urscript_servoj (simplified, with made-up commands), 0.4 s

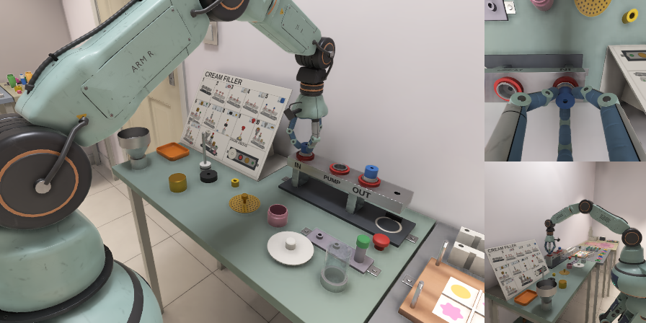R joints 21 45 67 3 60 -60, 578 -228 144, 1 -1 -100, 79 61 0, 24, tips 0 -20 146, 17 10 146, -18 10 146. Torso joints 285. Base. Camera -219 -379 519, 81 35 -48, 40 -92 0
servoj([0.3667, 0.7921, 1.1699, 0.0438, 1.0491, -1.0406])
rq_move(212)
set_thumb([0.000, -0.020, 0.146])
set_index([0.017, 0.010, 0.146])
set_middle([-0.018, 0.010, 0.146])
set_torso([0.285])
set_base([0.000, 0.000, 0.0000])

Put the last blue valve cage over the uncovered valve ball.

servoj([0.3668, 0.7901, 1.1707, 0.0437, 1.0498, -1.0404])
rq_move(208)
set_thumb([0.000, -0.022, 0.146])
set_index([0.019, 0.011, 0.146])
set_middle([-0.020, 0.011, 0.146])
